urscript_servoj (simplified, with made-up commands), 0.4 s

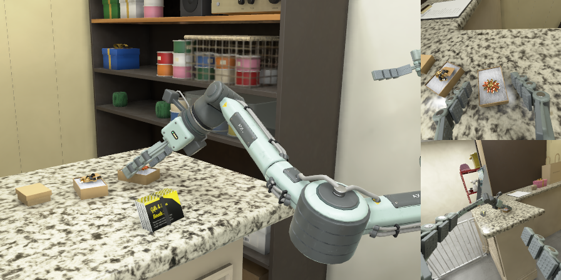R joints 63 22 -7 136 -97 80 46, 392 1 1143, 34 94 -7, 84 -34 -42, 116. L joints 90 72 -71 96 56 -72 -135, 683 500 938, 72 29 -63, 37 -93 0, 78. Torso joints 220. Camera -69 1002 1218, 71 -66 -24, -68 -73 1
right: servoj([1.0952, 0.3782, -0.1203, 2.3765, -1.6980, 1.3994, 0.8065])
right: rq_move(0)
left: servoj([1.5679, 1.2580, -1.2426, 1.6686, 0.9824, -1.2523, -2.3535])
left: rq_move(83)
set_torso([0.220])

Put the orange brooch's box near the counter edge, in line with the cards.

left: servoj([1.5551, 1.2515, -1.2465, 1.6541, 0.9756, -1.2330, -2.3535])
left: rq_move(151)
